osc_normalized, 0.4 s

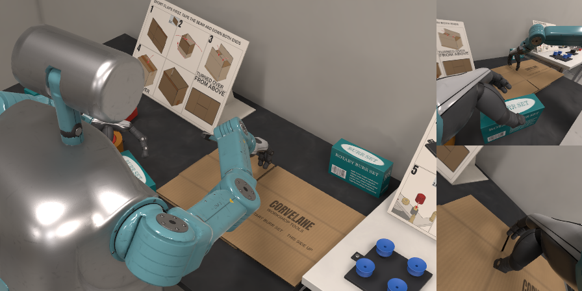R 615 82 829, 1 0 -100, 100 7 1, 63, tips 15 8 124, 21 86 125, 4 86 125. L 350 269 907, -14 -70 -70, -98 19 0, 68, tips 15 -6 125, 21 -88 125, 4 -89 125. Base. Camera -334 -808 1984, 52 57 -64, 73 -68 0

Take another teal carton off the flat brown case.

[0.000, 0.000, 0.000, 0.000, 0.000, 0.000, -0.31, 0.000, 0.000, 0.000, 0.000, 0.000, 0.000, 0.000, 0.000, 0.000, 0.003, -0.054, -0.163, 0.000, 0.000, 0.013, -0.41, 0.000, 0.000, 0.000, 0.000, 0.000, 0.000, 0.000, 0.000, 0.000, 0.000, 0.000, 0.000]
